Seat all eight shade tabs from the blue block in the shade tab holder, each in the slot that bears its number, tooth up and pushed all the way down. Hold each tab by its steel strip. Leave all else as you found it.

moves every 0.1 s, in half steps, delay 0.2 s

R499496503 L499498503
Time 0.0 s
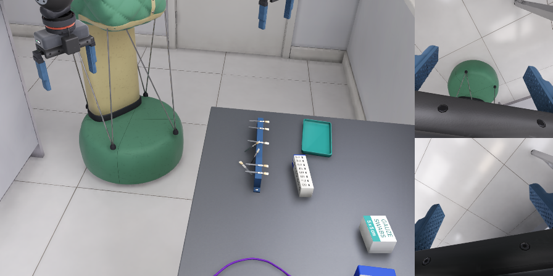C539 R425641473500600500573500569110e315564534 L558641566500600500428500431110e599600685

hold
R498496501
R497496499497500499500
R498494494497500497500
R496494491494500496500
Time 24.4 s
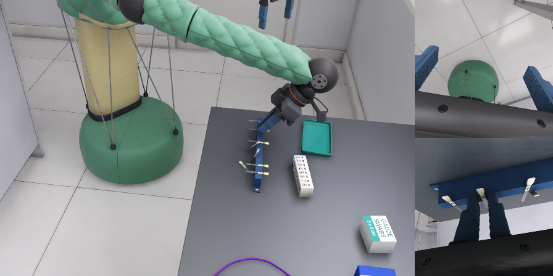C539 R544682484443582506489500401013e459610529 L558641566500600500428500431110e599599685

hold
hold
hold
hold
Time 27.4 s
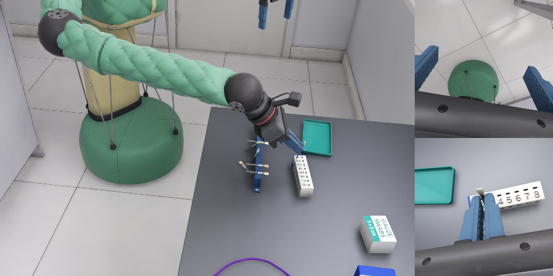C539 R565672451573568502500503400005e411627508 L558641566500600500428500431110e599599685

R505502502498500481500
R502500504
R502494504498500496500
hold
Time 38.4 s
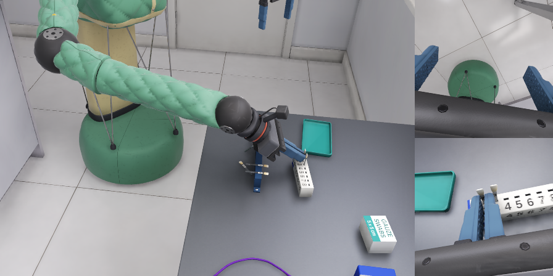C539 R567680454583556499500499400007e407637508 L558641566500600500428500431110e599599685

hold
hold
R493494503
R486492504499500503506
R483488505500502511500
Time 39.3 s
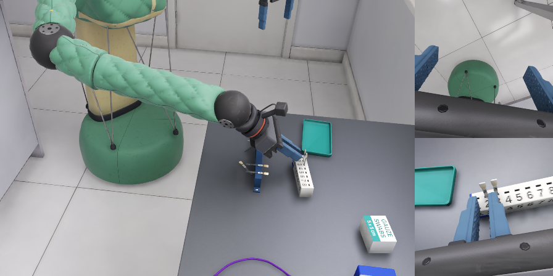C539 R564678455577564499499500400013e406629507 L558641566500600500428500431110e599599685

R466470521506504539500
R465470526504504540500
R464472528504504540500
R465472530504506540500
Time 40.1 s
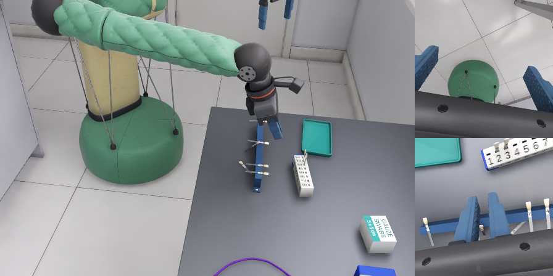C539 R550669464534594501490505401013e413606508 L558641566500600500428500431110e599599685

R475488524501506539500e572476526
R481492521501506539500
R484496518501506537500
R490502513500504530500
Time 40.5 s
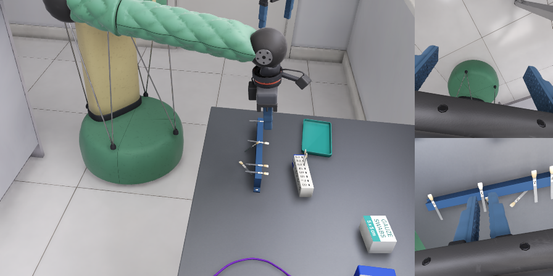C539 R545666468506600502485503401013e423598512 L558641566500600500428500431110e599598685

R495502509500502524500
R498502505500502515500
R497500503499502509500
R496498502500500504500 L496496502
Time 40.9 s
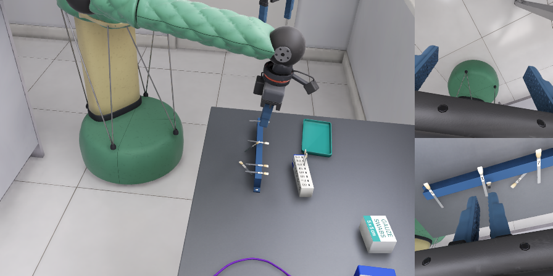C539 R543667471486599503482501402013e433598515 L558641566500600500428500431110e599598685

hold
hold
hold
hold
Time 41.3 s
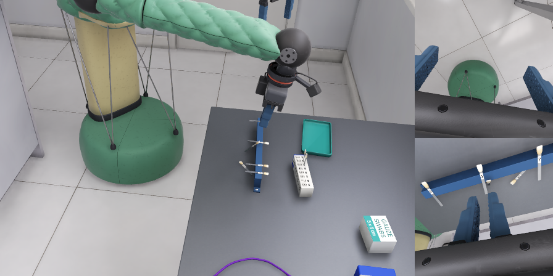C539 R543667471483598503482500402013e434598516 L558641566500600500428500431110e599598685

hold
R496498500
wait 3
R483522505
R467548510
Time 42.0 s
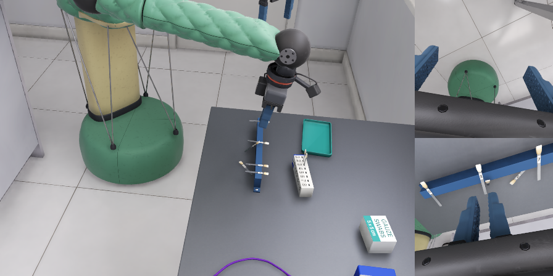C539 R543667470483598503482500402013e434598516 L558641566500600500428500431110e599598685

R462560508
R470550506
R483536505
R493518503
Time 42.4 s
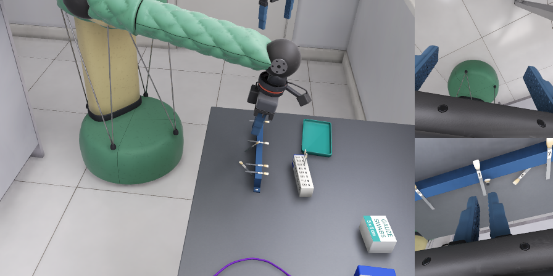C539 R537677472483598503482500402013e427602512 L558641566500600500428500431110e599598685

R499508503
R499508503
R499506503
R498504501
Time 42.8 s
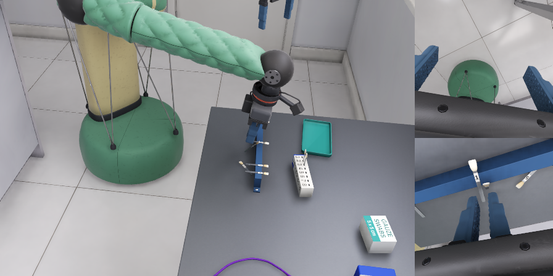C539 R536682472483598503482500402013e426604512 L558641566500600500428500431110e599598685

hold
hold
R499496503500500500494
hold
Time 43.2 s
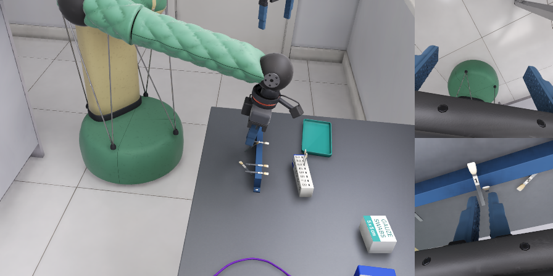C539 R536683472483598503482500402013e426605512 L558641566500600500428500431110e599599685

hold
R497496503500500500497
hold
hold
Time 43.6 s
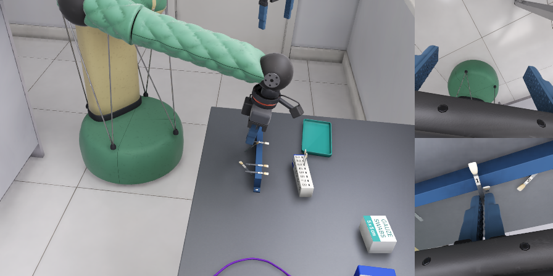C539 R536683472483598503482500402004e426605512 L558641566500600500428500431110e599599685

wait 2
R499492503
R499484503
R500468511500498500500
R501460523500496500500
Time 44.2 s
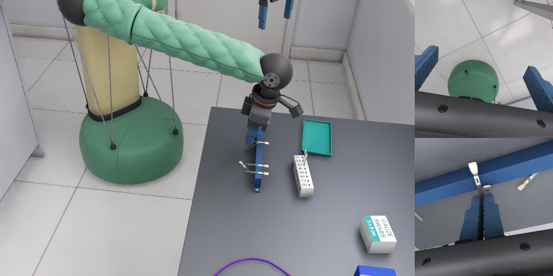C539 R536683472483598504482500402004e426604512 L558641566500600500428500431110e599599685

R505466546500494500500
R505484561500492500500
R505506557500492500500
R503522538
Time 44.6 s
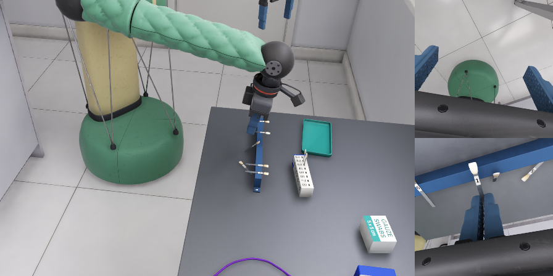C539 R536677478483598503485500401004e424600512 L558641566500600500428500431110e599598685

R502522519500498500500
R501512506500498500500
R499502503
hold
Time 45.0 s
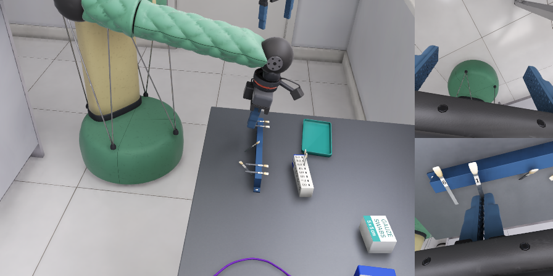C539 R537681485483598502488500401004e424602512 L558641566500600500428500431110e599599685

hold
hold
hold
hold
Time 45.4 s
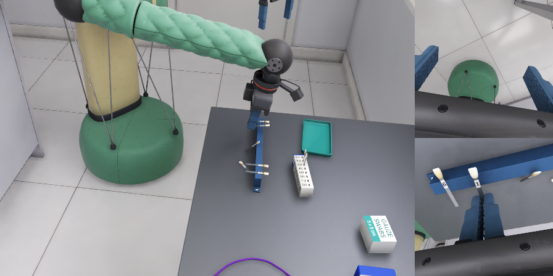C539 R537681485483598502489500401004e424602512 L558641566500600500428500431110e599599685

R499496503501500508500
R498496501501500517500
R499496503501500523500
R496496502502500525500 L501498502
R496496502501500523500
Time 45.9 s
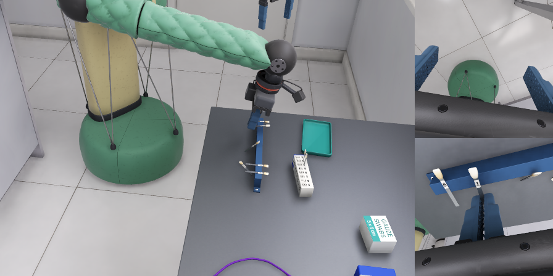C539 R537681485475597503489500401004e431602514 L558641566500600500428500431110e599599685

R497494503502500519500
R497494503501500513500
R498496501501500506500 L496496502
R497502499 L496496502
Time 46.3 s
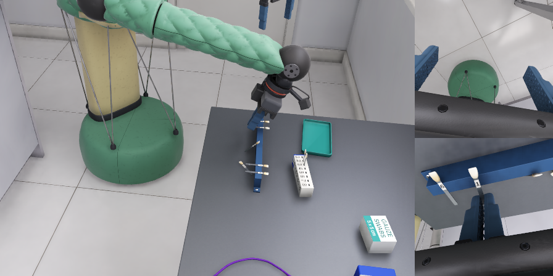C539 R537681485461592505489501401004e439603517 L558641566500600500428500431110e599599685

R498508501
R499510503
R499506503500500500510
R499502503500500500509
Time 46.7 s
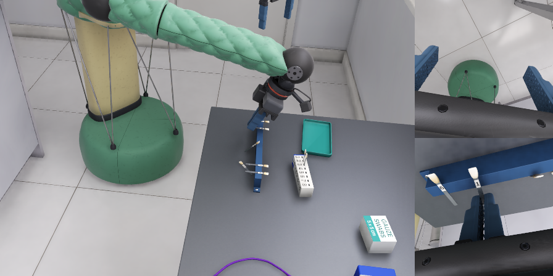C539 R537682485459591505489500401004e440604518 L558641566500600500428500431110e599599685

R496498502
hold
hold
hold
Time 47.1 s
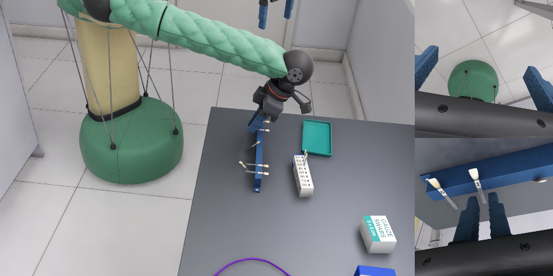C539 R537683485459591505489501401013e440604518 L558641566500600500428500431110e599599685

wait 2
R513482499500500511500
R527470497500500520500
R536474502501498523500
R529490501502500521500 L502498504
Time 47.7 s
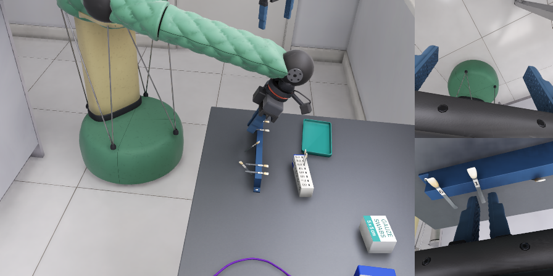C539 R539681485455589506489500401013e447604521 L558641566500600500428500431110e599599685

R516500502502500514500
R503500501499500509500 L496496502
hold
hold
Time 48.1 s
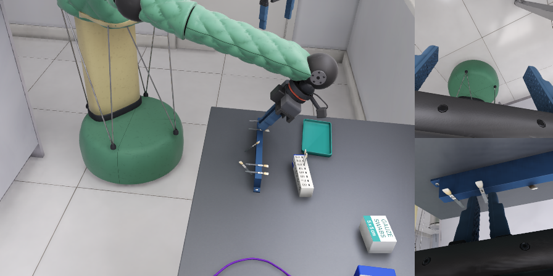C539 R544679484444582507488501401013e459608529 L559642566500600500427500431110e599599685

hold
hold
hold
R496498502
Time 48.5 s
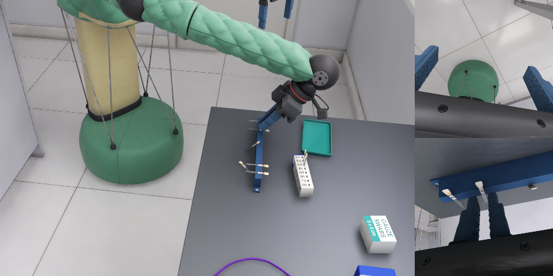C539 R544679484443582507489500401013e460608529 L558641566500600500428500431110e599599685

R496498502
hold
hold
R496504502
R496510502
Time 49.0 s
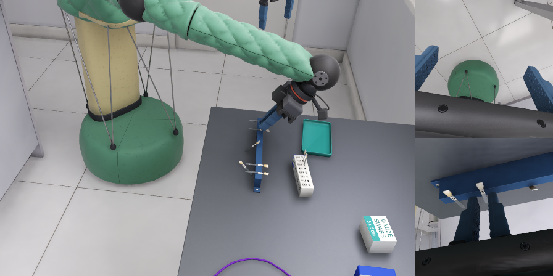C539 R545680484443582507488500401013e460608529 L558641566500600500428500431110e599599685

R494510502
R494504501
R496500500
R496498502500500500494
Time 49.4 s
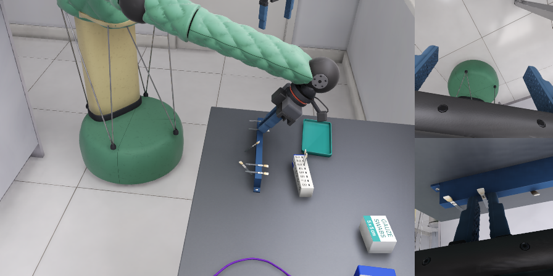C539 R544682484443582507489500401013e460609529 L558641566500600500428500431110e599599685

hold
hold
hold
hold
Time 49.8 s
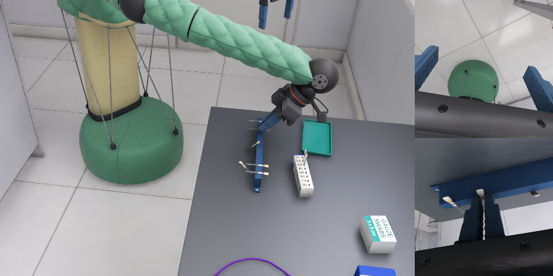C539 R544682484443582507489500401005e460609529 L558641566500600500428500431110e599599685

hold
R496492502
R496486502499500498500
R496482500500498489500
R497480497501498478500
R499476494502498469500e464486478
R502474490499498463500
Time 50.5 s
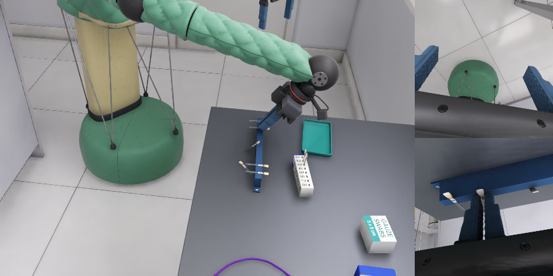C539 R544680484447584506489500401005e455606526 L558641566500600500427500431110e599599685

R507474486499498461500
R509476481500500461500
R512480477500498461500
R515482474500498461500
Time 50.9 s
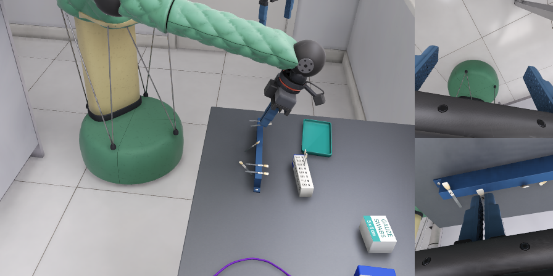C539 R546675482470595505491502400005e441601519 L558641566500600500428500431110e599599685

R518484475499498463500
R519484472499498463500
R521486473499498461500
R521488469498498460500
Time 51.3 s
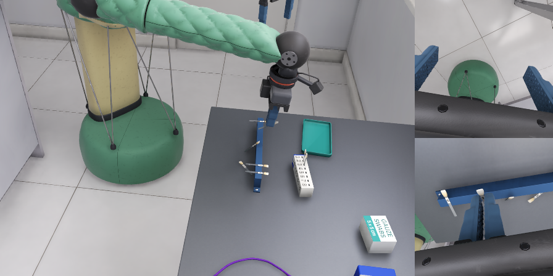C539 R549672476496600504494504400005e429601514 L558641566500600500428500431110e599599685

R524492470499498461500
R523492468497498462500
R525496472497498462500
R528496473496498460500
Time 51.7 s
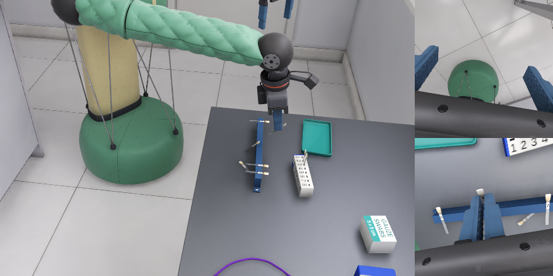C539 R554670469524597503496504400005e420606510 L558641566500600500428500431110e599599685

R526500474496498460500
R524502474497498462500
R523504477497498462500
R525504483496498460500
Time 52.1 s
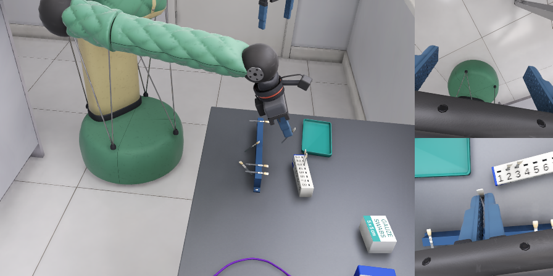C539 R560670463549587500499501400005e413614508 L558641566500600500428500431110e599599685

R523508488494498461500
R519508489495498463500
R515506494495500467500
R510506498498500475500
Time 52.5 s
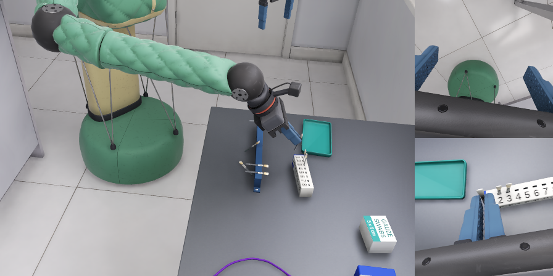C539 R565672459571571499500498400005e407625507 L558641566500600500428500431110e599599685

R507502501497500484500
R503500503499500492500
R502496504498500496500
hold
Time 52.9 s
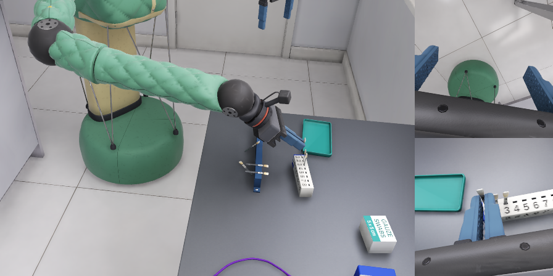C539 R567674458581558497500496400005e404631507 L558641566500600500428500431110e599599685

hold
hold
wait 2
R502494506
hold
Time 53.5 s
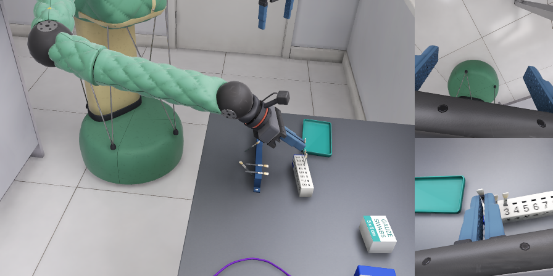C539 R567674458582558497500496400005e404632507 L558641566500600500428500431110e599599685

hold
hold
R499498503
R499500503
R500500504
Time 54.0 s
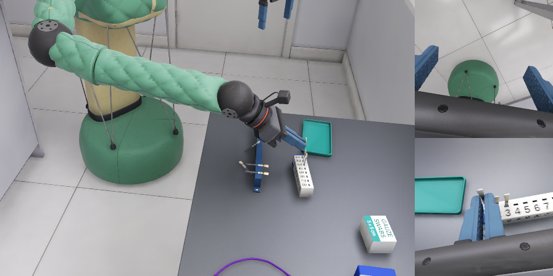C539 R568674458582558497500496400005e405632507 L558641566500600500428500431110e599599685

R500500504
R499502503
R499502503
hold
